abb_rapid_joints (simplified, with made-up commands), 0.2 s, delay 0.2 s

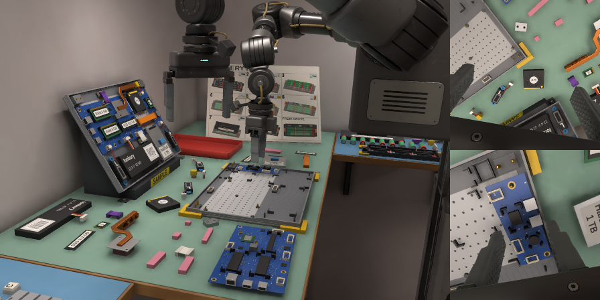R joints 94 25 -114 129 -70 -10 14, 386 -182 873, 0 0 -100, -6 -100 0, 47. L joints 125 25 -115 127 -64 20 143, 423 174 1053, 0 0 -100, 73 69 0, 110. Torso joints 742. Base. Camera 95 987 1222, 30 -91 -27, -95 -32 3
T_ROB_R: MoveAbsJ [94.4,25.3,-114.1,128.7,-70.0,-10.3,14.0], v10, fine, tool0;
T_ROB_R: g_MoveTo 47.4;
T_ROB_L: MoveAbsJ [124.8,24.8,-114.8,126.7,-64.2,19.8,142.7], v10, fine, tool0;
T_ROB_L: g_MoveTo 110.0;
Set_torso [741.9];
Set_base [0.0,0.0,0.0];

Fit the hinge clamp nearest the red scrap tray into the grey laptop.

T_ROB_R: MoveAbsJ [95.1,27.8,-112.9,127.3,-69.9,-8.5,51.6], v60, fine, tool0;
T_ROB_L: MoveAbsJ [124.9,24.8,-114.7,126.7,-64.2,20.0,142.8], v10, fine, tool0;
Set_torso [740.8];
